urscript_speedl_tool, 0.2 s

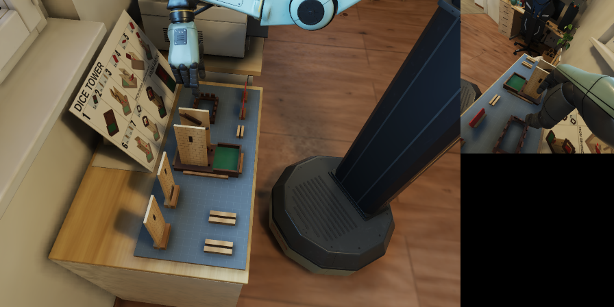R -72 609 646, 18 98 -3, -11 -1 -99, 40, tips 20 16 149, 19 96 150, 8 52 90, -13 48 80. Base. Camera 1527, 2 83 55, 100 -3 0

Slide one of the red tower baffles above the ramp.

speedl(in_tool([0.171, -0.096, 0.183, 0.00, 0.07, 0.01]), a=5)
rq_move(167)
set_thumb([0.000, 0.000, 0.000])
set_index([0.000, 0.000, 0.000])
set_middle([0.000, 0.000, 0.000])
set_ring([0.000, 0.000, 0.000])
set_base([0.000, 0.000, 0.00])
